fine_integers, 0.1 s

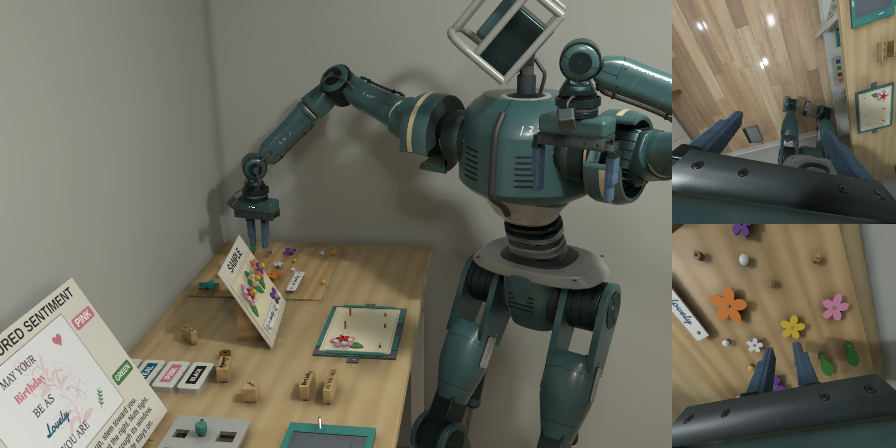R 169 -682 73, 0 -1 -100, 31 -95 1, 25. L 319 239 408, 0 0 -100, 0 -100 0, 110. Base. Camera 1506 762 790, -71 -62 -33, -65 76 -4
16892,-68249,7258,30947,4902,24,2518,31863,23945,40779,31402,28,8,11000,0,0,0

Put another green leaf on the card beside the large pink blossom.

15158,-72862,6925,31027,3546,-24,2518,31867,23914,40798,31410,28,10,11000,5,23,0
